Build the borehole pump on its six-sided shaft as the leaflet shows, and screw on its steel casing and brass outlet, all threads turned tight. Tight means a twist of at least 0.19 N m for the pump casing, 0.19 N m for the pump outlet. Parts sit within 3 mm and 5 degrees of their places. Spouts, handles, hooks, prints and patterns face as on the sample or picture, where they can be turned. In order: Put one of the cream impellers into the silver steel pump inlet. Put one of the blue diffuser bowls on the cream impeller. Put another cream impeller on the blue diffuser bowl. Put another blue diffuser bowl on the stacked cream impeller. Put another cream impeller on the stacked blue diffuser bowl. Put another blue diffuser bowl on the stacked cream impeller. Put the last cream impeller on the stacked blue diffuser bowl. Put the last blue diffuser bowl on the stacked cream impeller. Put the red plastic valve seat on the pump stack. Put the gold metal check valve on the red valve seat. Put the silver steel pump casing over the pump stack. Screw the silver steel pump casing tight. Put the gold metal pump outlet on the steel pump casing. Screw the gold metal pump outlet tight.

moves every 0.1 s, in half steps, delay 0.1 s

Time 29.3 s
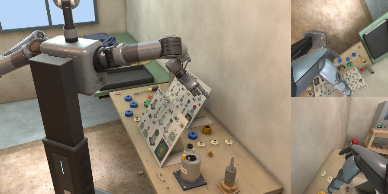C528 R576681606555582518531500405071t517487622i529605624m506544575r487540567e530598549 L378655691592517536514402511071t517513622i529395624m506456575r487460567e296646603

L520498515484484474500
L525498518479478468500
L531498521471474462500
L534500526466472455500
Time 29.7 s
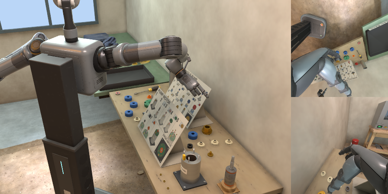C528 R576681606555582518531500405071t517487622i529605624m506544575r487540567e530598549 L383654695588503547491403524071t517513622i529395624m506456575r487460567e298650605

L537502529459470451500
L539504532450468445500e514530517
L544510534440466443500
L548518533432466439500
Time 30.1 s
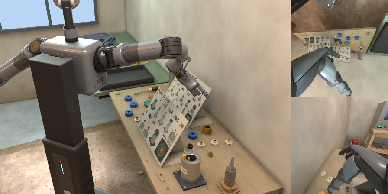C528 R576681606555582518531500405071t517487622i529605624m506544575r487540567e530598549 L393655704570492571442435549071t517513622i529395624m506456575r487460567e301658610

L551524531424468436500
L557532528415470435500
L566542523407474434500
L575552516400476435500
